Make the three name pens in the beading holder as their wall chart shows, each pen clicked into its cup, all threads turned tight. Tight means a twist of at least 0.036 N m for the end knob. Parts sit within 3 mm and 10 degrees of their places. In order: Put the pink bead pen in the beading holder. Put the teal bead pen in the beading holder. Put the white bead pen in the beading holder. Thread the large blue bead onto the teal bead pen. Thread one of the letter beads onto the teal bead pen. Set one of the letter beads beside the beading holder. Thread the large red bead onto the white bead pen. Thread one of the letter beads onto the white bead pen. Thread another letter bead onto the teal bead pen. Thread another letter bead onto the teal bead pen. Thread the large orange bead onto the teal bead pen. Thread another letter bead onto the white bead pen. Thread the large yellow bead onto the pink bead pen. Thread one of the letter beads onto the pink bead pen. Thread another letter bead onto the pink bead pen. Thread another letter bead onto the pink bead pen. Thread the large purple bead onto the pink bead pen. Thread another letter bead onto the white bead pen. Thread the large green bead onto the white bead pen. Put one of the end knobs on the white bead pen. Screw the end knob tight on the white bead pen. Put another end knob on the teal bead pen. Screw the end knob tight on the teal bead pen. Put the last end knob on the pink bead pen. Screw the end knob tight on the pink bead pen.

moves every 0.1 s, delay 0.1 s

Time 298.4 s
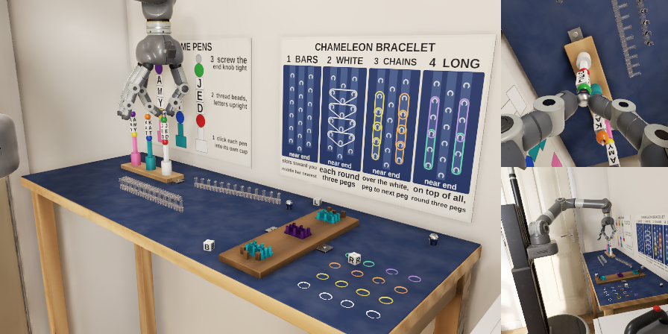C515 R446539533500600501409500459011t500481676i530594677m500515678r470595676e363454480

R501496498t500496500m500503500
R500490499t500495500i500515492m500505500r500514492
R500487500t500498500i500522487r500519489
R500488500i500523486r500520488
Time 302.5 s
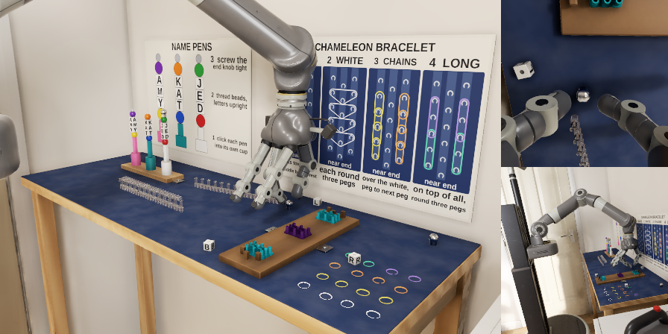C515 R521575475500600500429500430026t500474676i530624657m500523678r470622659e437453469

hold
R499505501t500505500m500496500r500502498
R498510501m500495500
R499511500t500506500
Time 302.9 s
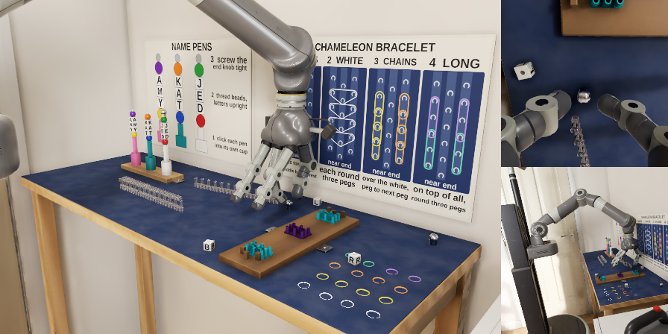C515 R521576476500600500429500430025t500475676i530624657m500523678r470622659e437454470

R500507500501500500500t500506500m500495500
R500503500t500505500m500495500
Rt500505500m500495500
Rt500502499m500498499
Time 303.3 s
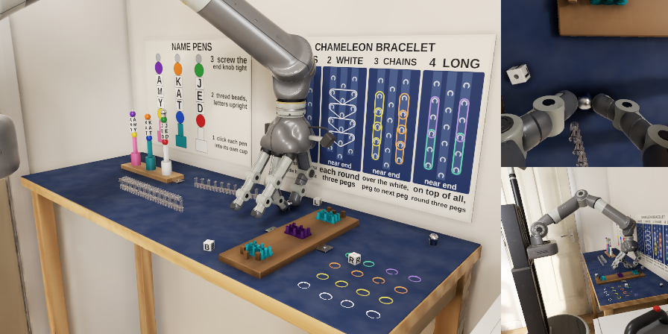C515 R520579476500600500429501430013t500481676i530624657m500517678r470621660e438455470

Rt500504498i500497503m500494497r500501499
Rt500506497i500493506m500491496r500496503
Ri500493506r500493506
R499498500t500506498i500492506r500492506
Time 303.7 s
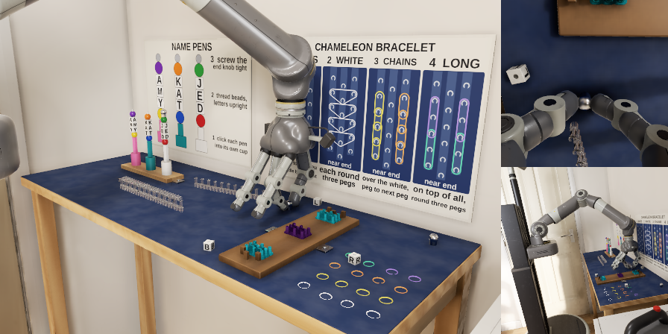C515 R520579476500600501429501430011t500482676i530622660m500516678r470619662e438455470

R498494499500497500500i500492506r500494504
R492487496500489500500i500492506
R484482493500480500500i500492505r500495503
R474477492500470500500i500492505r500494504
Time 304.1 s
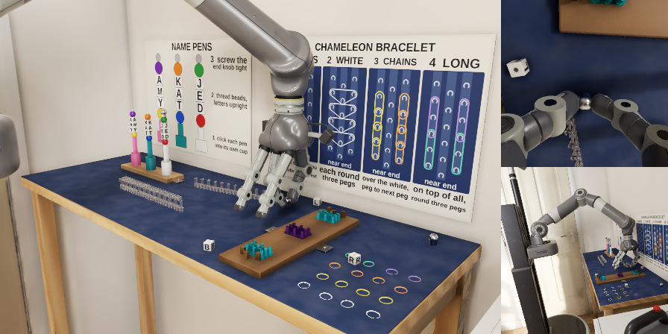C515 R519576475500600501434501425011t500483676i530612667m500516678r470610669e437452469

R466475493499461501500i500493504r500493504
R462474499499455501500i500493504
R461474505499453500500
R460475510499453500500i500495502r500497501
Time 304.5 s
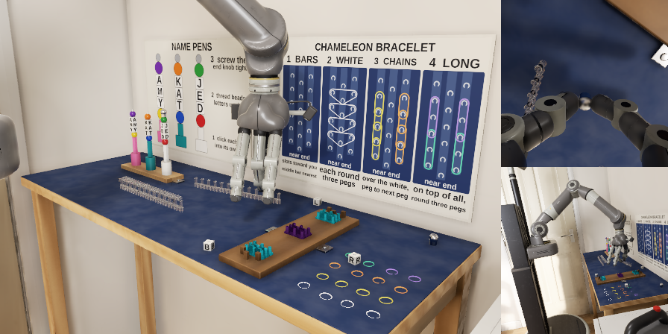C515 R505566472500600501485501401011t500483676i530603672m500516678r470603673e429435460

R460475515499453501500i500496502r500497502
R462476519499453501500i500496501r500496502
R463477521500454501500i500496502
R463478523500454501500
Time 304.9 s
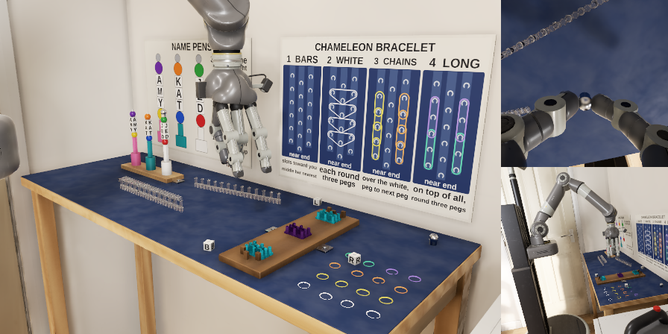C515 R487555478501600500555500417011t500483676i530598675m500516678r470599675e418421449

R464479526499454501500
R465480528499453501500
R466481529499453501500r500499500
R467482531500454501500
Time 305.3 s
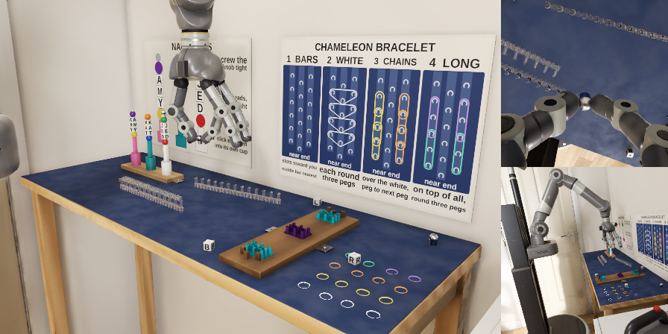C515 R471545489501600500597499474011t500483676i530595676m500516678r470597676e411414441

R467483532500454501500
R468484533500453501500r500498500
R469485535500453501500
R471487536500454500500
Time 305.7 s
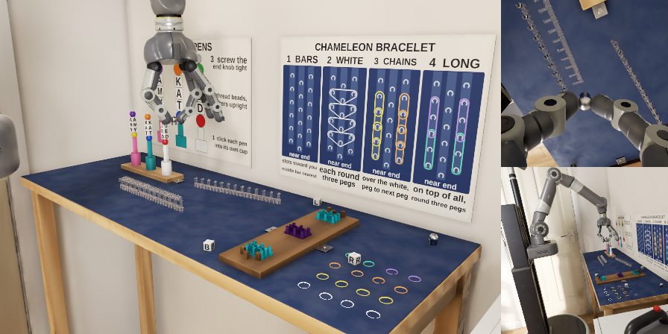C515 R456537503500600500589500545011t500483676i530595677m500516678r470595676e407412438

R472489538500454500500
R473491539500454501500
R475494540500453501500
R479498542500453500500
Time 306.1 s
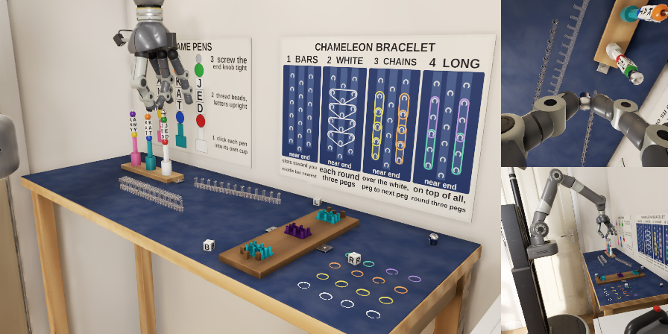C515 R443532519500600500537500593011t500483676i530595677m500516678r470594676e407413442

R482502543500455500500
R486507539500460500500
R492509533501466500500
R496509522501476501500
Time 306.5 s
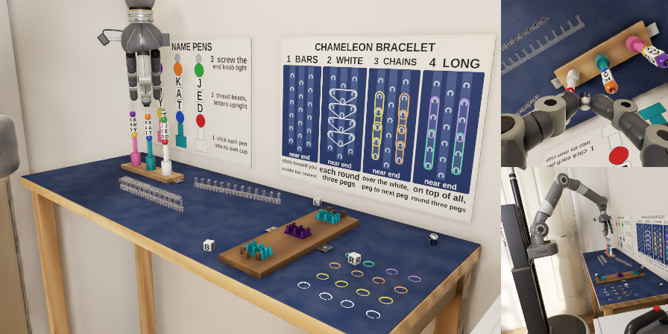C515 R435533537500600499470501595011t500483676i530595677m500516678r470594676e410421453

R499507512501487501500
R500503505501495500500
hold
hold
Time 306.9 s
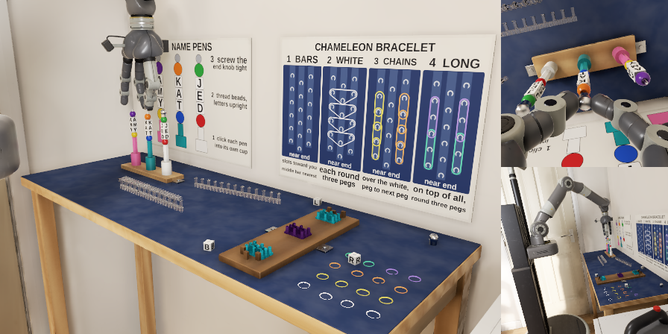C515 R433536544500600499447500585011t500483676i530595677m500516678r470594676e412425458

hold
R502501499
R502502498
R501503498
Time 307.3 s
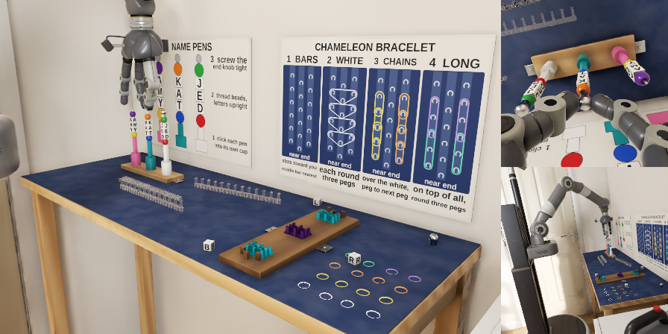C515 R434536544500600500448500585011t500483676i530595677m500516678r470594676e412425457

R501503499
R500503500
R500503500
R500503500
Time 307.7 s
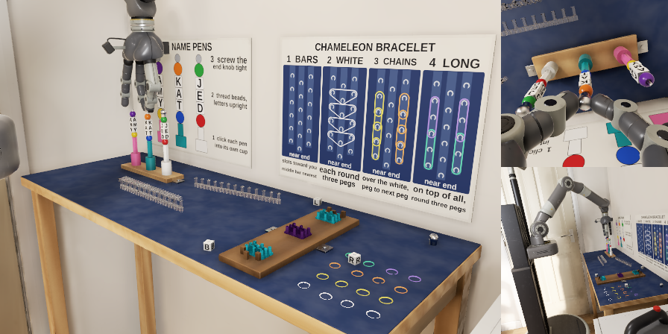C515 R434537544500600500448500585011t500483676i530595677m500516678r470594676e413425457

hold
R500501499
hold
hold
R500501500500512500500t500506498m500489496r500501500
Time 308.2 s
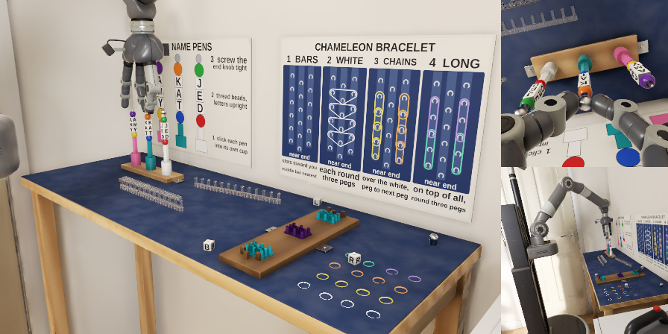C515 R434538544500600500448500585011t500483676i530595677m500516678r470594676e413425458

R500501500500526500500t500508497i500501499m500486495
R500500500500539500500t500509497
R500500500500549500500i500500499
R500501500500553500500
